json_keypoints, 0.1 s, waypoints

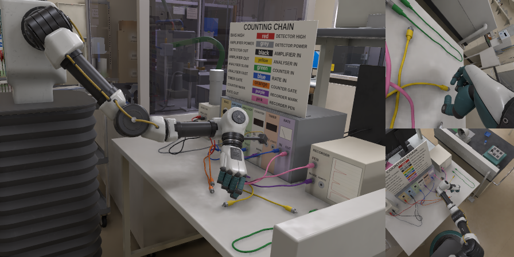R 418 -508 829, -25 9 -97, -34 -94 0, 16, tips 17 25 106, 17 69 108, 6 44 74, -10 40 66, -21 39 59. Base. Camera -116 -1188 1266, 49 83 -27, 86 -50 3
{"arm": {"points": [447.3, -518.9, 944.9, 424.0, -491.5, 829.0, 411.7, -525.4, 829.1], "thumb": [16.6, 25.3, 106.4], "index": [17.0, 68.7, 107.7], "middle": [5.8, 43.9, 73.7], "ring": [-9.9, 40.0, 65.7], "little": [-21.4, 38.7, 59.4]}, "base": [0.0, 0.0, 0.000]}

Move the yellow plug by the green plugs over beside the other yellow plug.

{"arm": {"points": [447.2, -518.5, 955.8, 423.6, -491.0, 840.0, 411.3, -524.9, 840.0], "thumb": [16.4, 25.0, 106.4], "index": [16.9, 69.4, 107.7], "middle": [6.7, 44.1, 73.3], "ring": [-9.9, 40.0, 65.3], "little": [-21.0, 39.0, 59.5]}}
